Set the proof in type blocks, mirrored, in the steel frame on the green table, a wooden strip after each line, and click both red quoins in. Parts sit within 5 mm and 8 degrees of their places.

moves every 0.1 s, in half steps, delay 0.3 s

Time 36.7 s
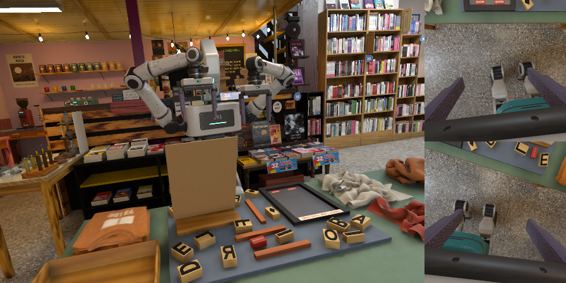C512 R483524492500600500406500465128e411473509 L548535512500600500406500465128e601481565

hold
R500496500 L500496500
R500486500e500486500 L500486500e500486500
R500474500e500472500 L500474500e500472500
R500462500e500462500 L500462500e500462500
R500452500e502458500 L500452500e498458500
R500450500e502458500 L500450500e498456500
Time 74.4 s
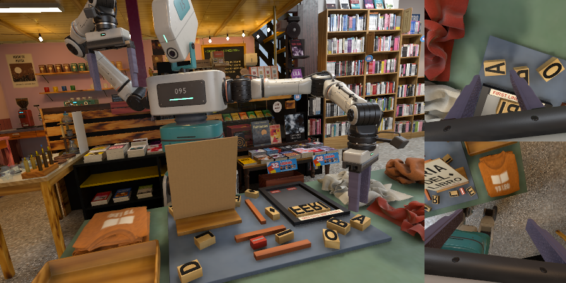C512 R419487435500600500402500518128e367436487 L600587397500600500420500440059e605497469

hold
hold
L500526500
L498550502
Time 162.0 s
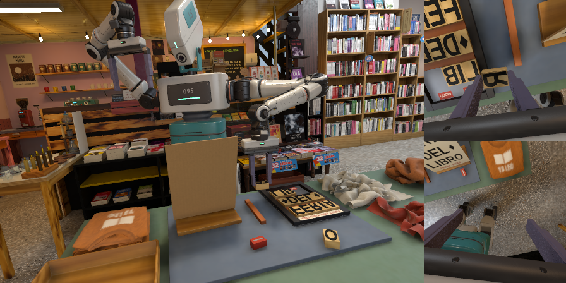C512 R424487462500600500402500518128e372436514 L540585446499600500400499494050e605498480

L559504508500572498500
L559504508500572500500
L559504508500574500500
L559506506500572498500
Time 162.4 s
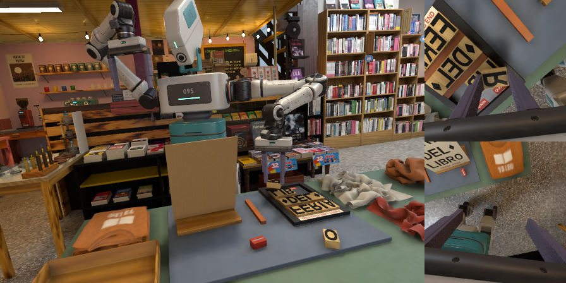C512 R424487462500600500402500518128e372436514 L553586448500600500412500548050e610498493

Re500500500 L555508506500562498500e505506542
L546508505500552500500
L532510504500536500500
L522512504500520498500
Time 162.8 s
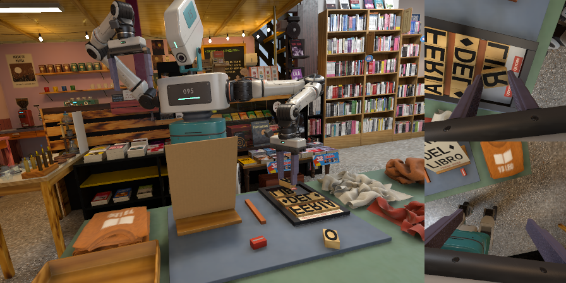C512 R424487462500600500402500518128e372436514 L566587449500600500451500587050e612497504

hold
L502502500500502500500
L500500500
hold
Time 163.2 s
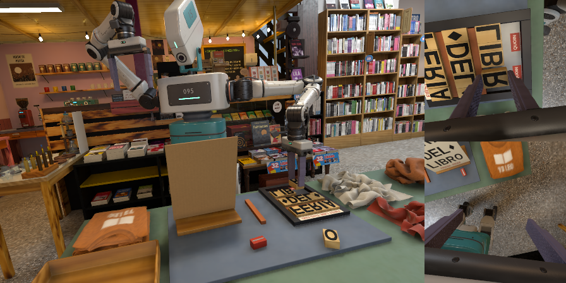C512 R424487462500600500402500518128e372436514 L574589451500600500477500597050e613498510

L500504500
L498524500
L496542498500502500500
L496536496
L495520492498500500510
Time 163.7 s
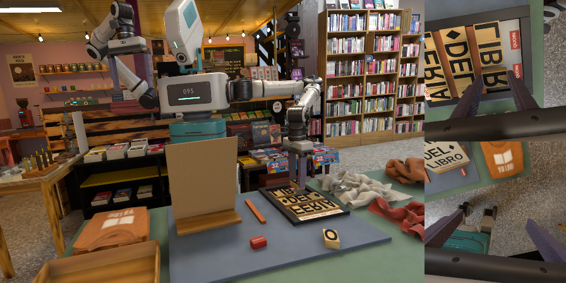C512 R424487462500600500402500518128e372436514 L574590451500600500478500598050e613498510

L496508494498500500506
hold
L500500498500500502500
hold
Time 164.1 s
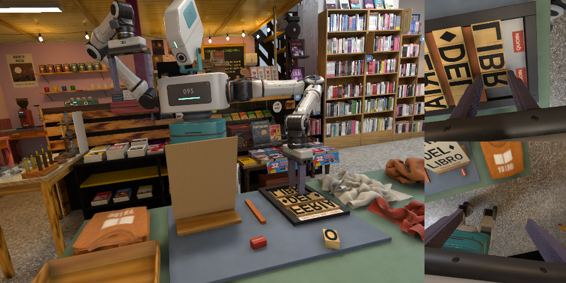C512 R424487462500600500402500518128e372436514 L573597450500600500479500598050e612498506

L498500498500500500500
hold
L500500500
hold
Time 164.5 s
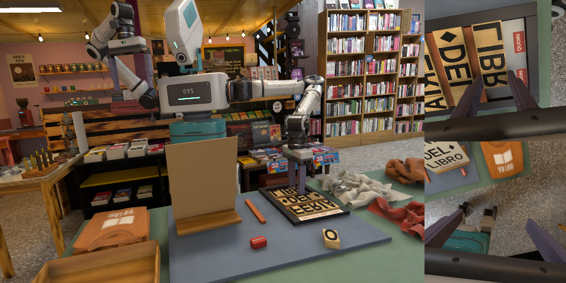C512 R424487462500600500402500518128e372436514 L573597450500600500479500598050e612498505

hold
hold
L500474500
L500450494500502500500
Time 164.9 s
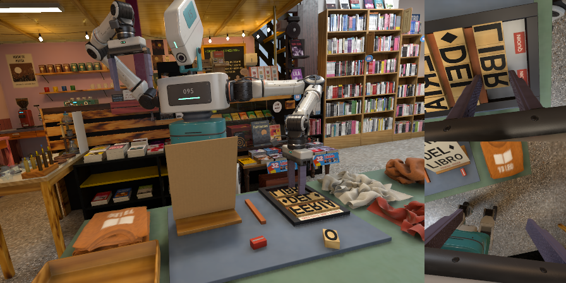C512 R424487462500600500402500518128e372436514 L573597449500600500479500598056e612498505

L498446466500510500500
L497458432500518500503
L495476406500524500500
L495488394500526500500
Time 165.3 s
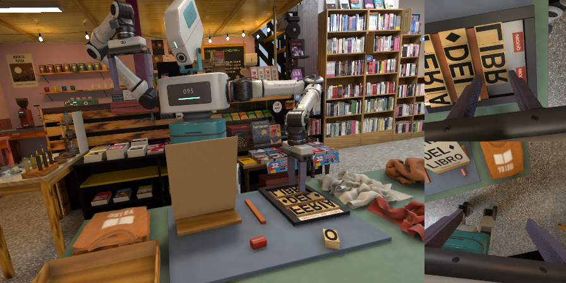C512 R424487462500600500402500518128e372436514 L573592449500600500479500598056e612498507

L494496390500526500500
L496500388500526500500e463494404
L496502388498526500500e457492409
L496502388498526498500
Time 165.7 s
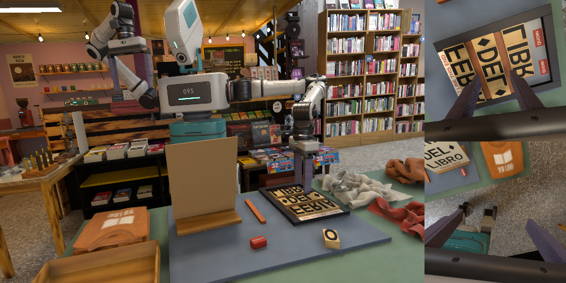C512 R424487462500600500402500518128e372436514 L572585430500600500496500600059e609497492

L496504390498524498500
L496506392498522500500
L497510402498520500500
L498512418498516498500
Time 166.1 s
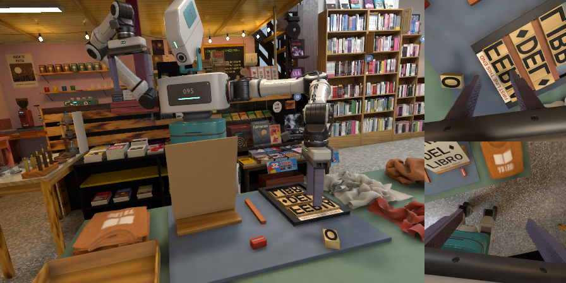C512 R424487462500600500402500518128e372436514 L572586405500600501516499599059e599496471

L500512446498510498500
L502512470498506498500
L503508488
hold
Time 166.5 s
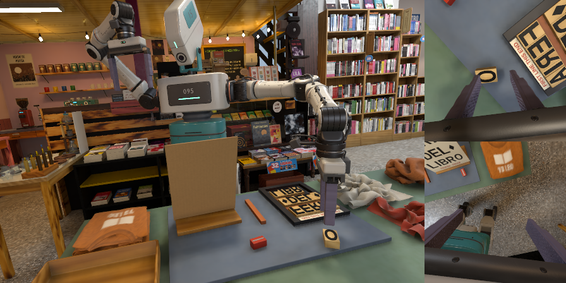C512 R424487462500600500402500518128e372436514 L570587384499600501531499595059e584500454

hold
hold
hold
L500526500
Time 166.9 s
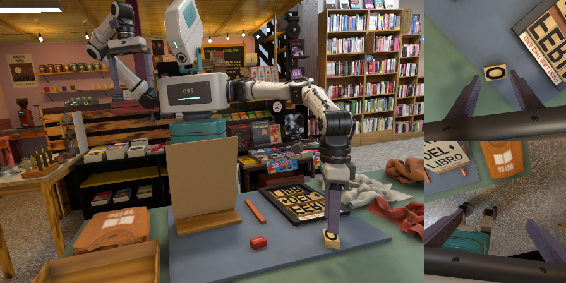C512 R424487462500600500402500518128e372436514 L570589380500600501534500594059e580502451

L500548500e488518495
L500546500e488514495
L500532500498500500487
L500516500
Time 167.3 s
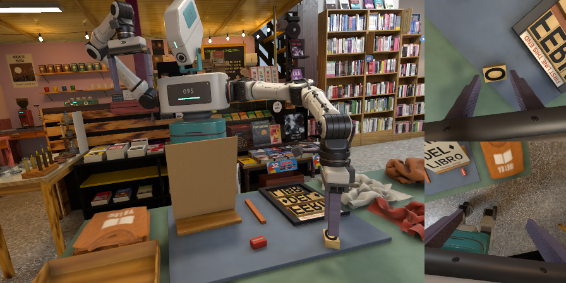C512 R424487462500600500402500518128e372436514 L571593380500600500534500594059e579503451

hold
L500500500500498500500
hold
hold
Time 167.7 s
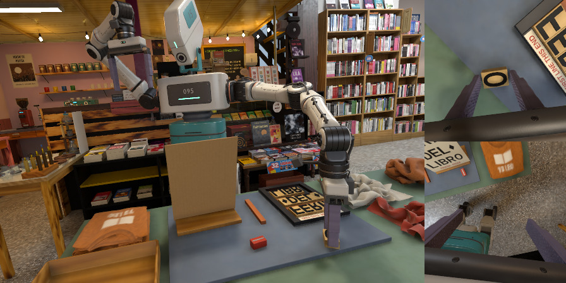C512 R424487462500600500402500518128e372436514 L571598380500600499534501594055e578506451

L500500500500500500495
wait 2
L500468500
L500438504
L506438528500492500500
L510456555502484500500
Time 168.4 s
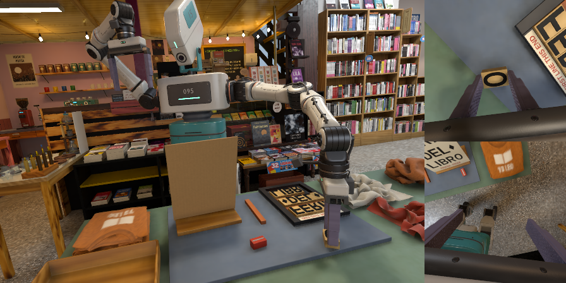C512 R424487462500600500402500518128e372436514 L571598380500600499533501594050e578506451

L514476579502480502500
L517490595502478502500e571482573
L517498601502478500500e568484579
L515502603502478500500
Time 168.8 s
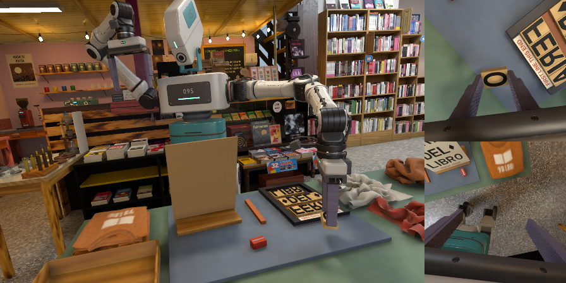C512 R424487462500600500402500518128e372436514 L572587386500600499527501596050e587499457

L515504603502478502500
L517504601502478502500
L517504601502478500500
L517504601502478500500
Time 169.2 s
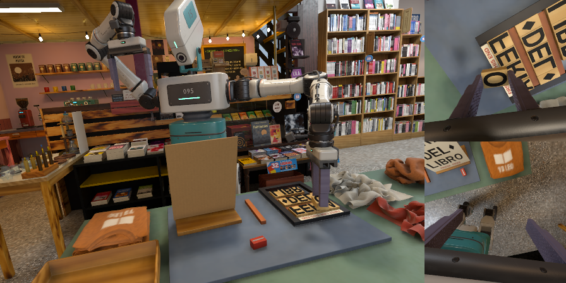C512 R424487462500600500402500518128e372436514 L575585408501600499510501599050e602496475

L517506601502478500500
L517508597502480502500
L514510585502484502500e508504582
L511512567502488500500e505506566
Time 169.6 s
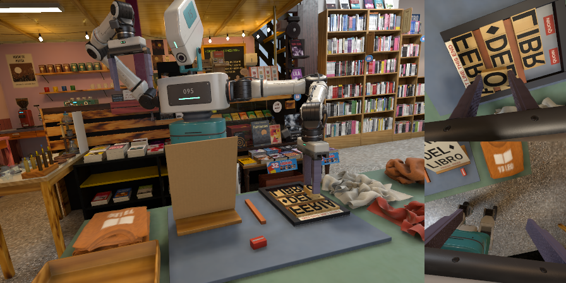C512 R424487462500600500402500518128e372436514 L579586430500600499493501600050e610497496

L507512544502492500500
L504512526
L503508512
hold
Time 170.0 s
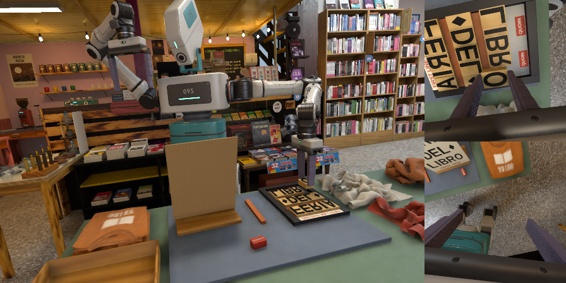C512 R424487462500600500402500518128e372436514 L582588449500600499480501598050e613498514

hold
hold
L500512498
L500524498
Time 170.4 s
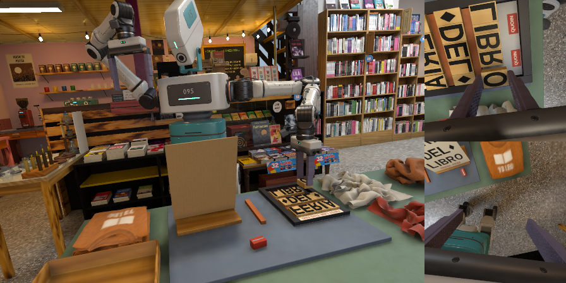C512 R424487462500600500402500518128e373436514 L582590453500600500479500598050e613498517

L498520500
L496512498
L496514500
L500518500
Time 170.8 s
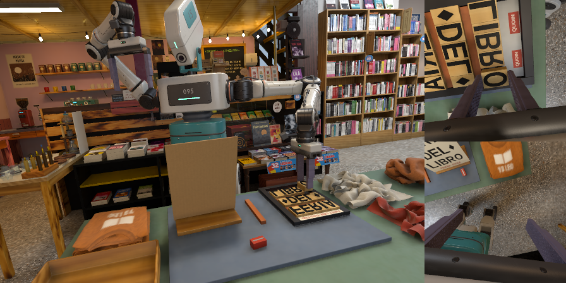C512 R424487462500600500402500518128e373436514 L582593452500600500479500598050e613498515

L502516496
L502510494500498500510
L502504496500498498506
hold
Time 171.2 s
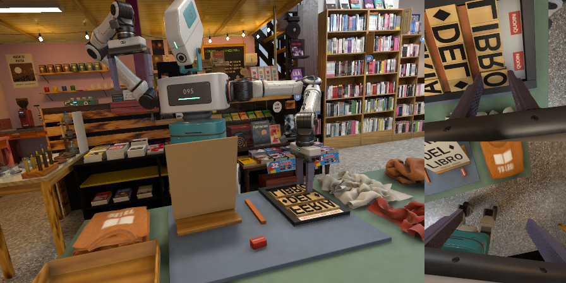C512 R424487462500600500402500518128e373436514 L582596452500600500479500598050e613498513

hold
hold
hold
hold
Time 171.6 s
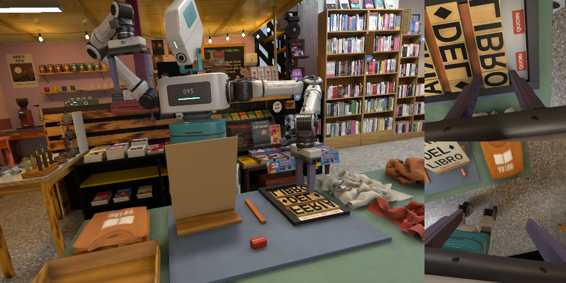C512 R424487462500600500402500518128e373436514 L582597451501600500478500598060e613498512

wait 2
L500474500
L496450498498496500500
L473448486494474500500
L450458473492450501469
L431474465490438501500
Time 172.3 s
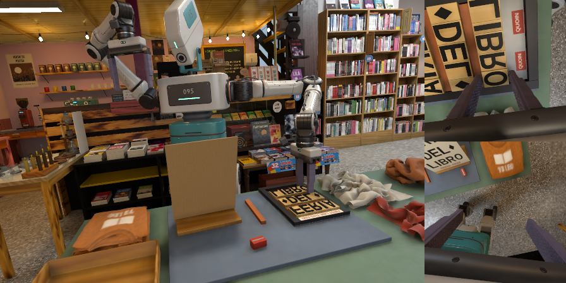C512 R424487462500600500402500518128e373436514 L582595451501600500478500598056e613498513

L423490461488432503500
L419498460486430505500
L415500458486430505500
L413500458486430507500
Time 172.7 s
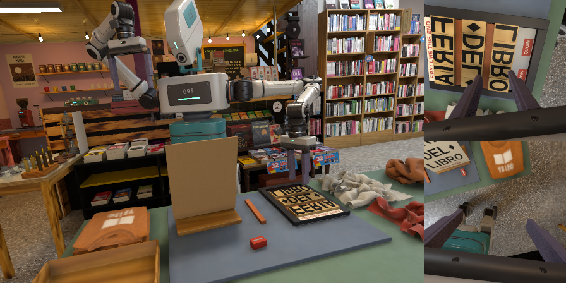C512 R424487462500600500402500518128e373436514 L572586446501600494448506585041e613498510

L415500458485430509500e467496404
L413502458485430511500e457496401
L413504456485432513500e449498403
L419508460485438515500
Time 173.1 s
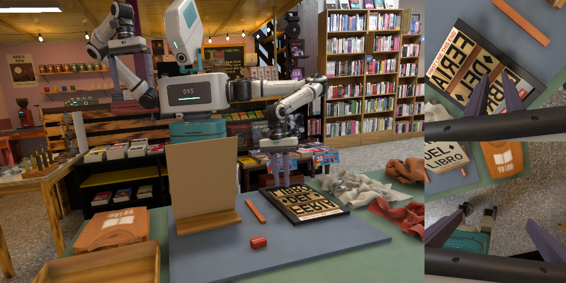C512 R424487462500600500402500518128e373436514 L554586437504599485412511546025e609498490

L427510463487448513500
L450512477493466509500
L473510488496482504500
L490506495
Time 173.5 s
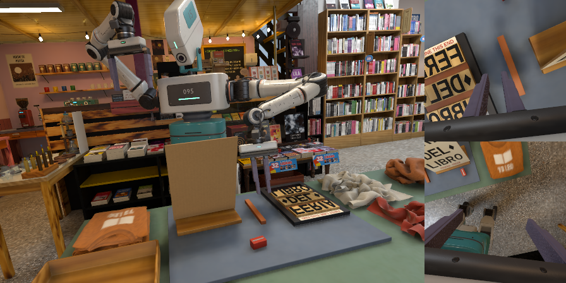C512 R424487462500600500402500518128e373436514 L535587427505597476400505497025e598498469

hold
L500500500500500502500
hold
L502504500
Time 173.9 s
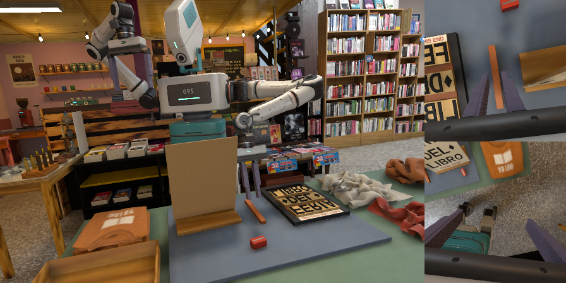C512 R424487462500600500402500518128e373436514 L527589424506596473402501480025e591500461

L502526498
L502544496500498500500
L500542498
L500532500
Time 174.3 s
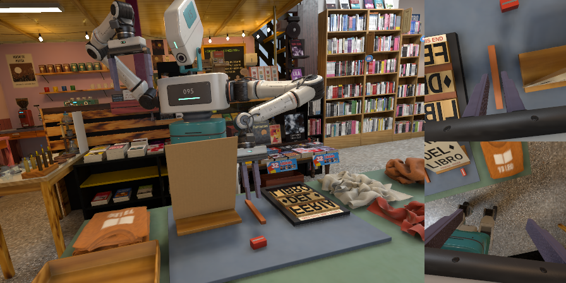C512 R424487462500600500402500518128e373436514 L527589424506596473402500480025e592500462

L500524500
L500518500500500500487
L500512500500502500500
Le500494498
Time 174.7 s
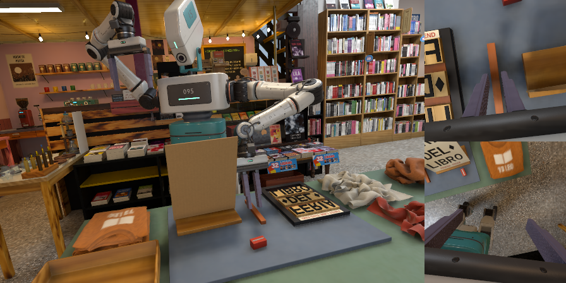C512 R424487462500600500402500518128e373436514 L527598423506596473402500479025e590504461

hold
L500498500
hold
L500498500500500500495
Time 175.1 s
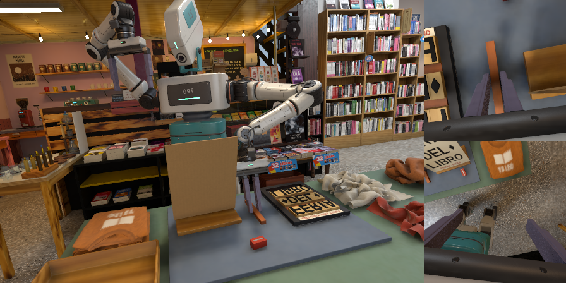C512 R424487462500600500402500518128e373436514 L528600423506596473402500480016e590504460

hold
L500500500
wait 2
L500468500
L502438502500504500500
L513440513504520498500
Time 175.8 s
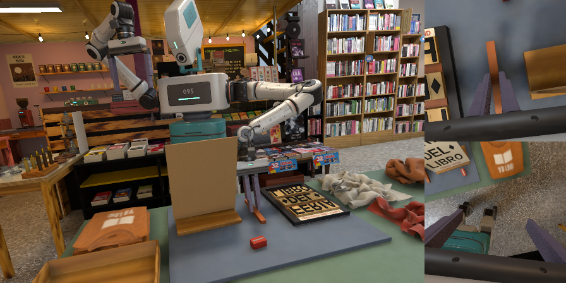C512 R424487462500600500402500518128e373436514 L528600423506596473402500480016e590504460

L526460526508538497500
L537478538508550497500
L543488545508558497500
L548496549508562495500
